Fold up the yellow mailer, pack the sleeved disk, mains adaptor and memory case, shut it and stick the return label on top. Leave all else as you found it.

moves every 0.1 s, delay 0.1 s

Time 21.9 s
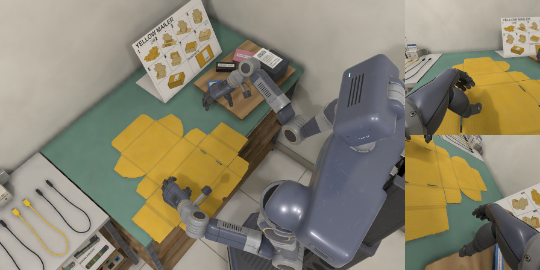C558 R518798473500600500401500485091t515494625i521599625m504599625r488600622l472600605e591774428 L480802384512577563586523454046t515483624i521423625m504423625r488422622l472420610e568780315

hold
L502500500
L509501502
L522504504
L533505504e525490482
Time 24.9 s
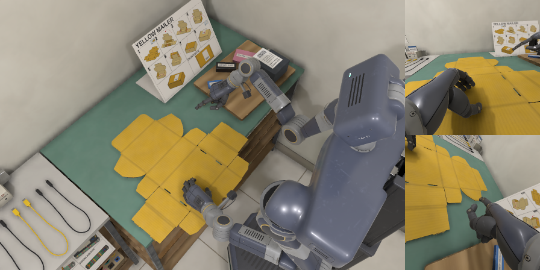C558 R518798473500600500401500485000t546584582i527643597m505531587r491527587l481531596e591774428 L498809386505573568584533457046t517483624i521423625m504423625r488422622l472420610e583772302

R497505500500498502500m500501493r500500493l504499496 L501506500503500504500t497501500
R492511501499495504500t497500502m500502495r500501494l504499495 L502507500504500505500
R488518500499492506500m500502495r500501494l504499495 L502507500505500506500t496501501
R486520501499492507500m500503496r500501494 L502507500505500506500t495501501e503500504
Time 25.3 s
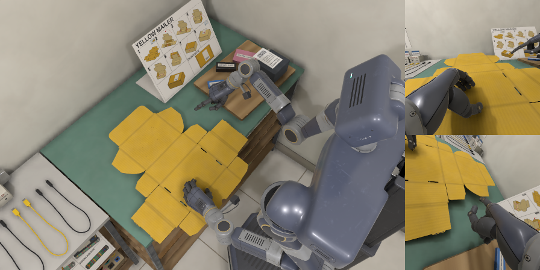C558 R516800473497600499402497481000t541583585i527643597m505530577r492526577l483529590e590774428 L498810386500570572582541460045t518483624i521423625m504423625r488422621l472420610e584771301

R485521501498492507500t499500500m500503496r499502495l503500495 L501507500505500507500r498501500e503501506
R485521501498491507500m500503496r499502495l503500495 L501507500505500507500t494502500
R487519501498491507500m500503496r499502495l503500495 L500506500505500506500
R492512500m500503496r500503495l502499495 L499506501r498502501
